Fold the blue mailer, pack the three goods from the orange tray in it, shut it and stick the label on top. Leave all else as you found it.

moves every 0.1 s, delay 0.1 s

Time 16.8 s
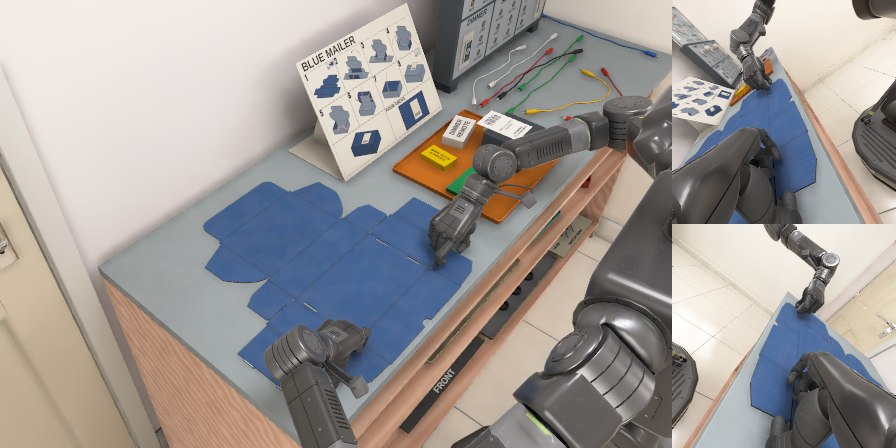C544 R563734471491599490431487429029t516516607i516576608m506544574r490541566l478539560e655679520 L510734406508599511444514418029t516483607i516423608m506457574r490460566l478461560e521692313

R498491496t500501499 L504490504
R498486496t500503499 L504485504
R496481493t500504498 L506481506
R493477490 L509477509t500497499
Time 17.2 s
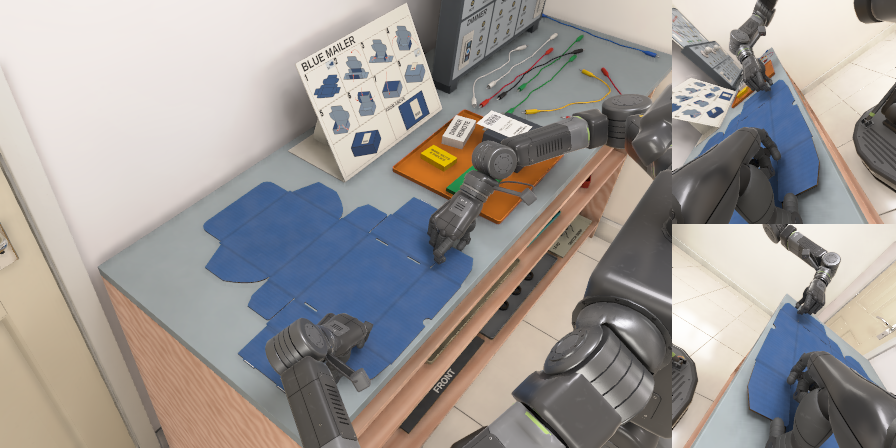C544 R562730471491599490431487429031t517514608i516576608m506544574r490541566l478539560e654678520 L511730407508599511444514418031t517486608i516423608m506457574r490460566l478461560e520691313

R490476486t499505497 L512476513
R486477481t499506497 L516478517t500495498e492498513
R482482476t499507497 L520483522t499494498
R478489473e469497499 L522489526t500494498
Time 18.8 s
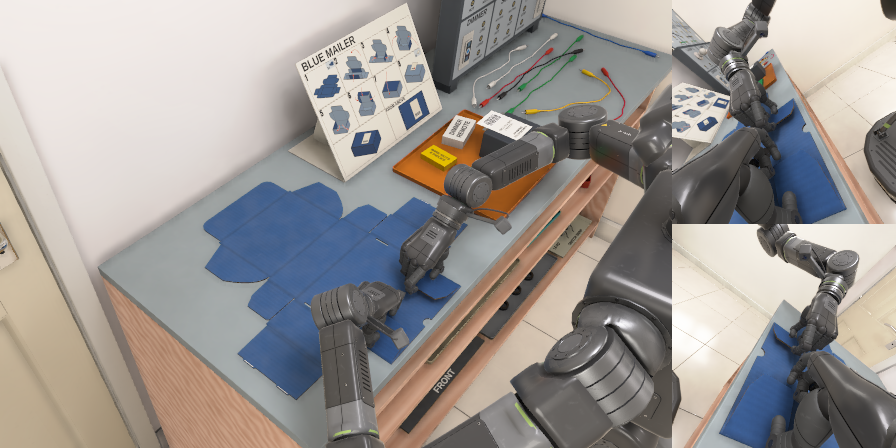C544 R547733451491599490431486429028t516517607i516576608m506544574r490541566l478539560e632683516 L526733426508599512444514418028t516483607i516423608m506456575r490460566l478461560e518700327

L501500500
Lt499500500
R500494500 L501493500
R500483500e499489503 L501482500
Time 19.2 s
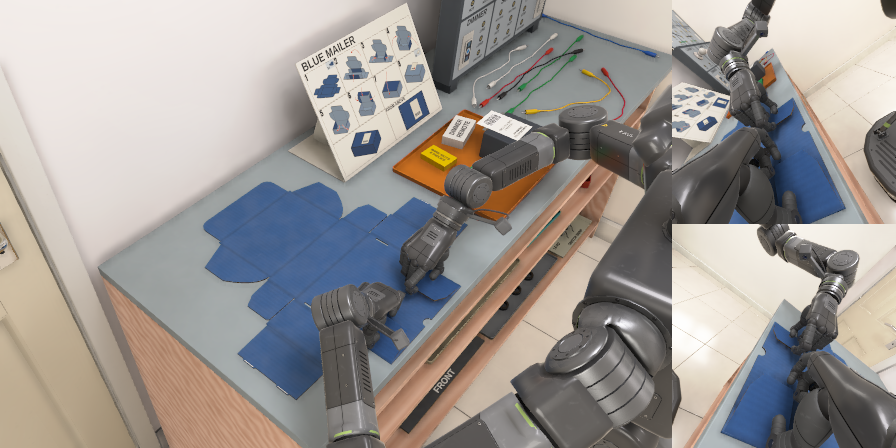C544 R547733451491599490431486429027t516517607i516576608m506544574r490541566l478539560e632683516 L526732426508599512444514418028t516483607i516423608m506456575r490460566l478461560e518700327

R501471501 L500471499
R504465502t499500500 L499466497
R507463506 L496462494
R510461510 L492460490t501500500
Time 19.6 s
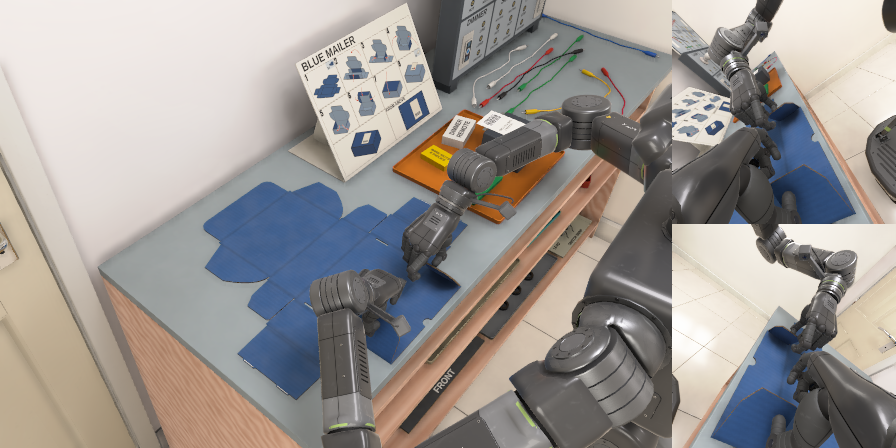C544 R547722452490599490431486429028t516517607i516576608m506544574r490541566l478539560e632678517 L526721425508599512444514418028t516483607i516423608m506456575r490460566l478461560e516697328

R511470521 L481470486
R511485538t501500500 L466486483
R511498550 L453498481
R510503554e529497504 L450502481
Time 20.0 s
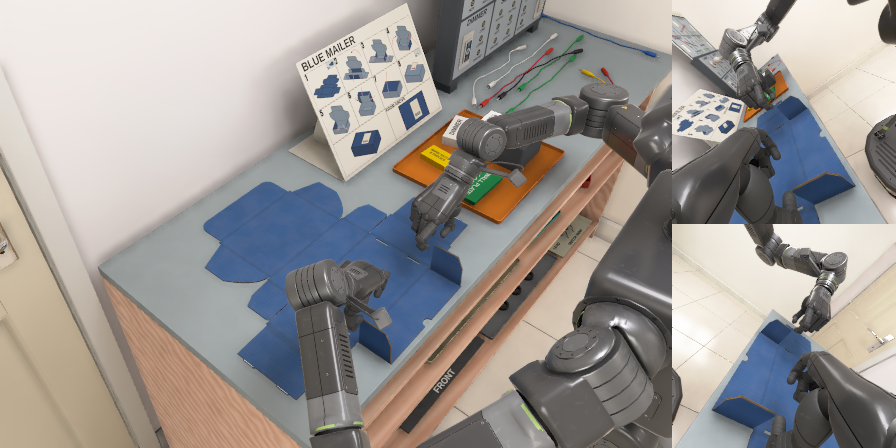C544 R552712466490599490431486429028t516517607i516576608m506544574r490541566l478539560e642673521 L513712418508599512444514418028t516483607i516423608m506456575r490460566l478461560e514690324

R510505555 L449504481
R510507554 L450508481
R511513550 L453514481
R510521547 L456521482
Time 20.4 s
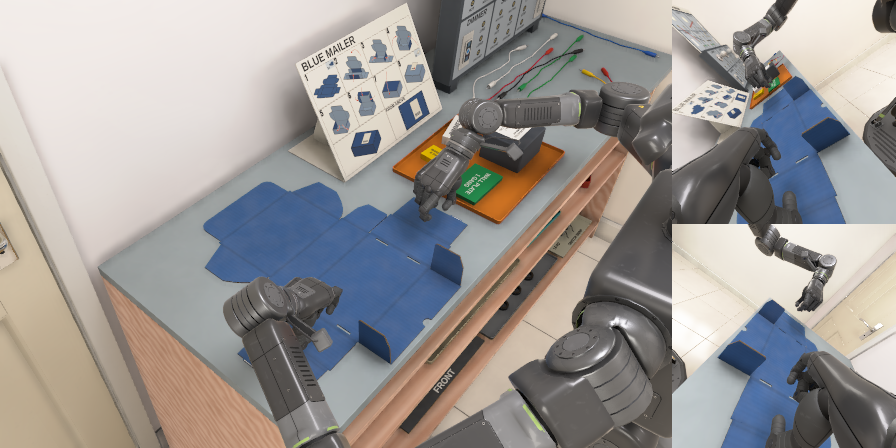C544 R556716489490599489431486429028t517517607i516576608m506544574r490541566l478539560e651673521 L492716410509599512444515418028t516483607i516423608m506456575r490460566l478461560e513689325

R510528546 L457527483
R510530544 L458529483
R509524535 L468523486
R505511517 L485511492
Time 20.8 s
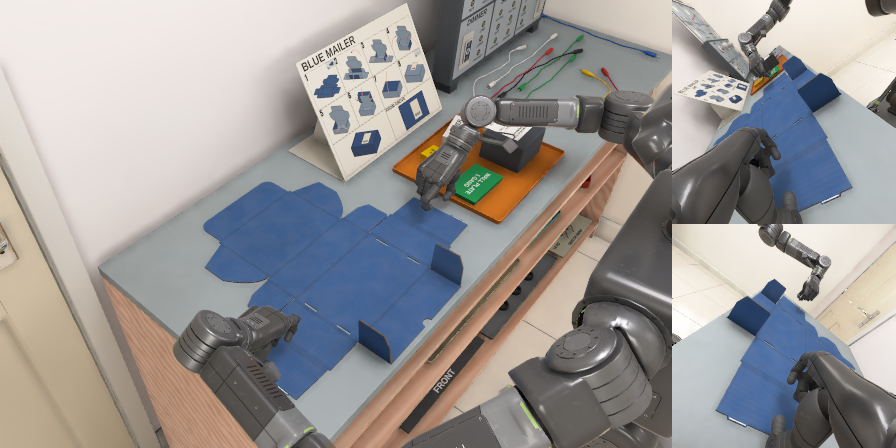C544 R559727506490599489431486429028t517517607i516576608m506544574r490541566l478539560e654678520 L475727404509599512444515418028t516483607i516423608m506456575r490460566l478461560e512690330

hold
hold
L501499500
hold
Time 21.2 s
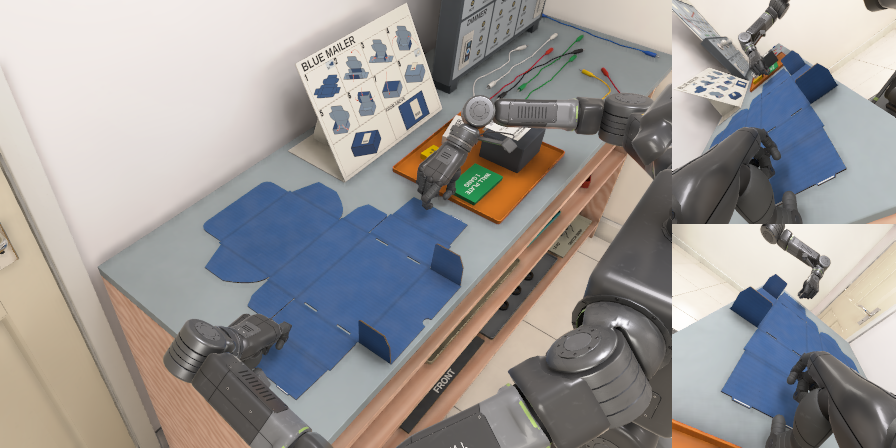C544 R559728507490599490431486429028t517517607i516576608m506544574r490541566l478539560e654678520 L474728403508599512444514418028t516483607i516423608m506456575r490460566l478461560e512690330

hold
hold
R500499499 L500499500
hold
R500499500
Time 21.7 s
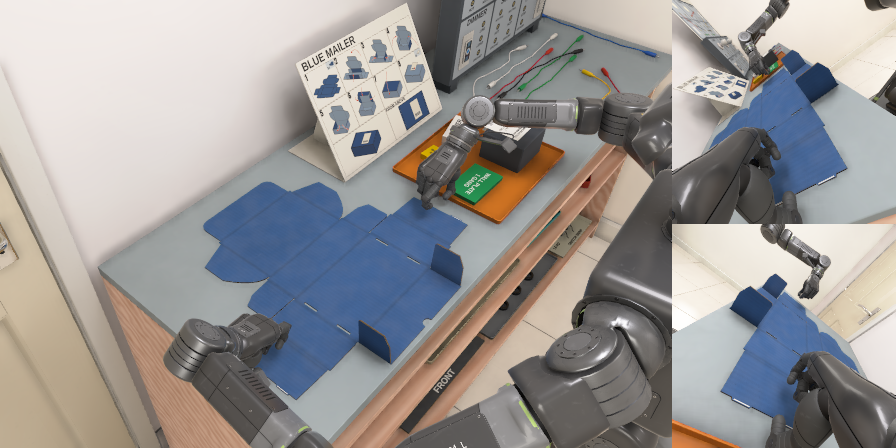C544 R559728507490599490431486429028t517517607i516576608m506544574r490541566l478539560e654678520 L474728403508599512444514418028t516483607i516423608m506456575r490460566l478461560e511690331

hold
hold
R501510500e499501500 L502509500e500500500
R501520500 L502519500
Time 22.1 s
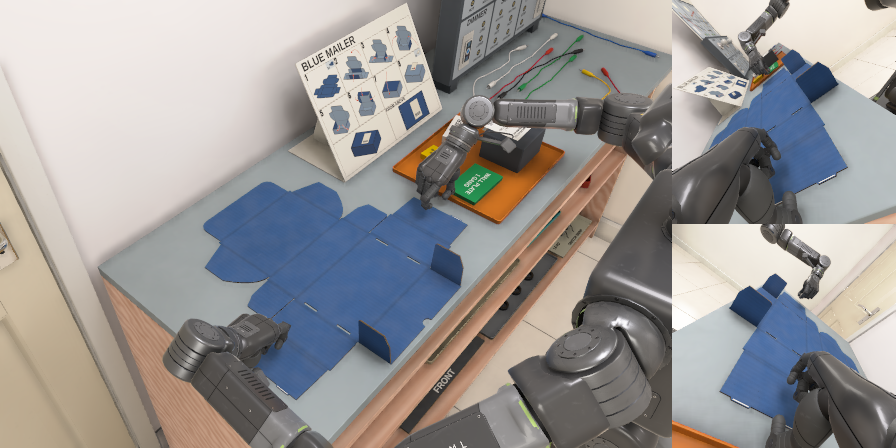C544 R559728507490599490431486429028t517517607i516576608m506544574r490541566l478539560e654678520 L474728403508599512444514418028t516483607i516423608m506456575r490460566l478461560e511690331

R501520500 L502519499
R501512499 L501512500
R500507498t499498500 L503505503
R497502495 L506501506
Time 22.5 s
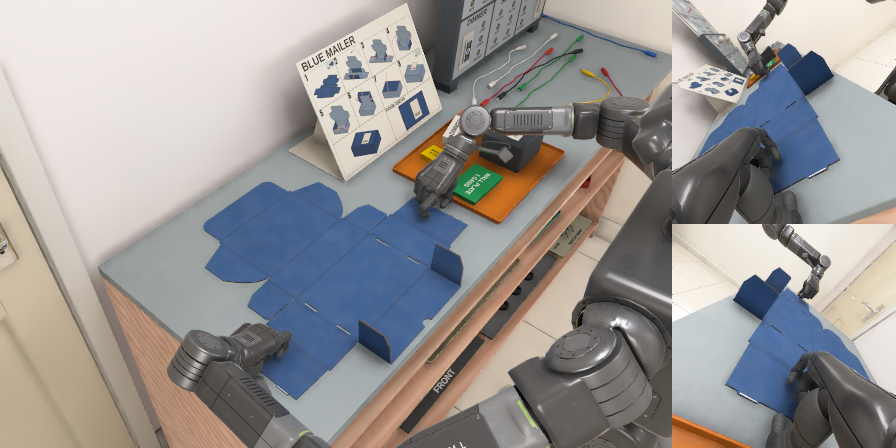C544 R559735507491599490431486429026t517519606i516576608m506544574r490541566l478539560e653680519 L474734403508599512445514418028t517483607i516423608m506456575r490460566l478461560e512692331

R496501493t499498500 L508501507t499500500
R495500493 L506500506
R496497494 L504497505
R498493495 L504493504
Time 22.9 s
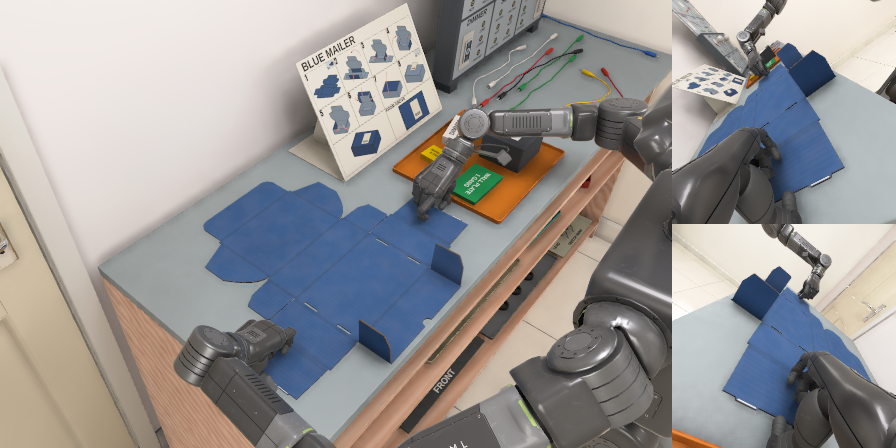C544 R557735505491599490431486429028t516516607i516576608m506544574r490541566l478539560e652680519 L476734405508599512444514418028t516483607i516423608m506456575r490460566l478461560e512693331

R498488495 L504487504
R497482494t500503499 L505482504t500497499
R495478491t500504498 L508478507t500496498
R492475488 L511475511
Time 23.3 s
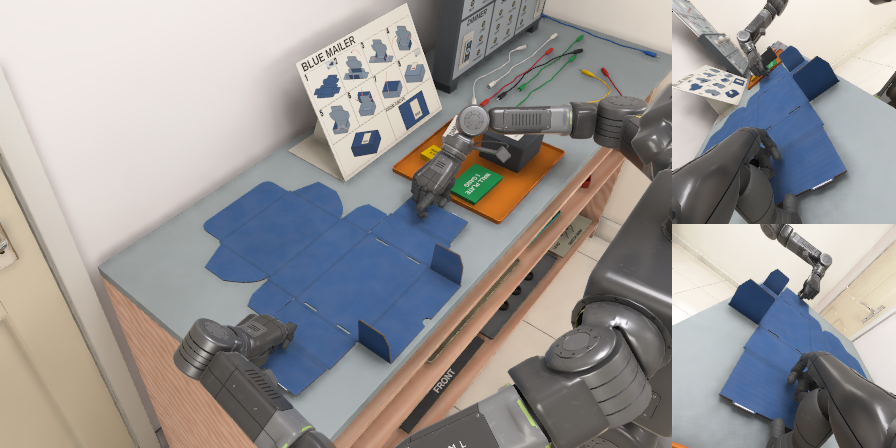C544 R557730505491599490430487429031t516514608i516576608m506544574r490541566l478539560e652678520 L476730406508599511445514418031t516486608i516423608m506456575r490460566l478461560e512691331

R487475482t500505497e489490502 L515475517t500495497
R484478478t500506497 L518479520t500494497
R483485477 L518487521
R486493480t500506497 L515495518t501495498
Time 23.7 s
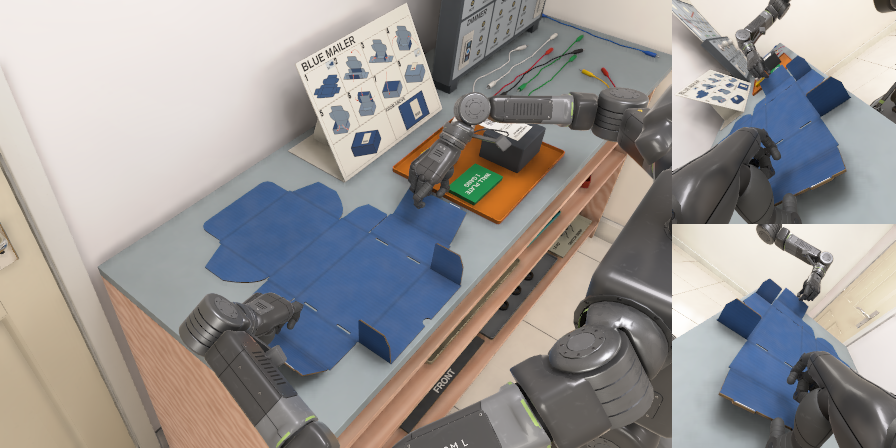C544 R553719500490599491430487430029t516516607i516576608m506544574r490541566l478539560e647674521 L481719411507599512445513418028t515483606i516423608m506456575r490460566l478461560e510689332

R492495489 L508495510
R495493498 L500492506
R481492510t501499500 L487491518t501501500
R463493518t500497501 L476493533t500503501
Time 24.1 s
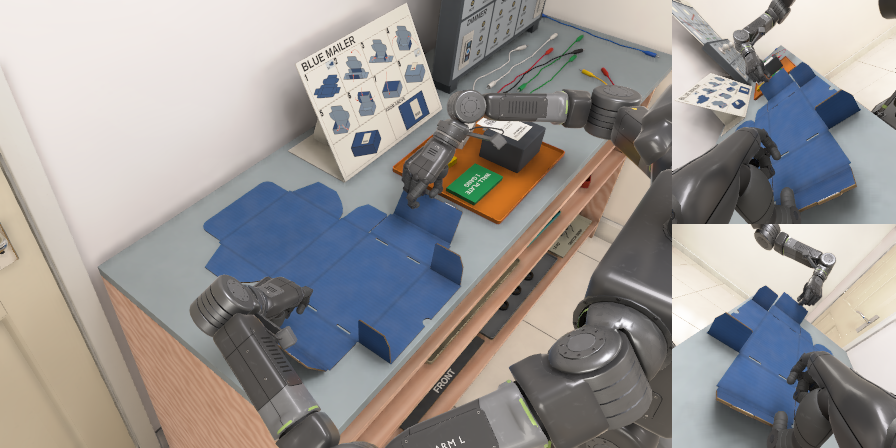C544 R549716497491599490431487429023t516522605i516576608m506544574r490541566l478539560e643674520 L482716415508599511444514418024t516479605i516423608m506456575r490460566l478461560e509688337

R453501521t500496502e449500490 L472501543
R454510520e449501486 L472510543t500503501
R463525514e457508484 L479525535
R475537507 L488536524
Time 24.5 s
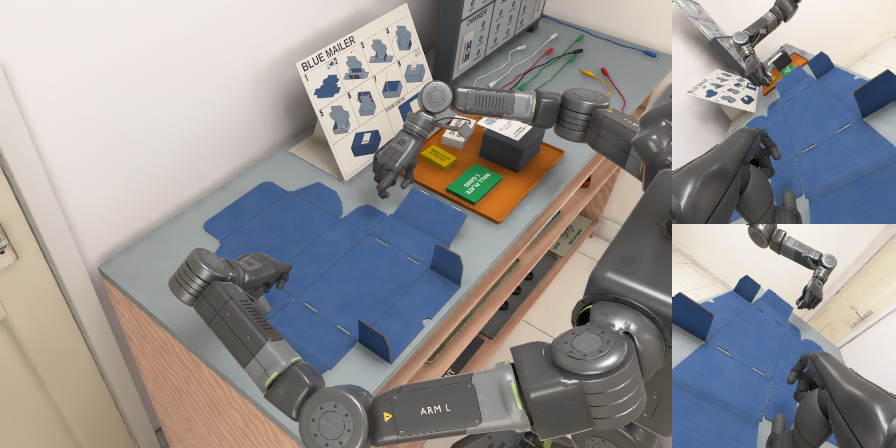C544 R530718505491599489431486429027t516518606i516576608m506544574r490541566l478539560e623675515 L470718432509599512444515418027t516482606i516423608m506456575r490460566l478461560e506684360

R488528502 L496528511
R497510500 L500511503
L501500499500500501500
R502499500
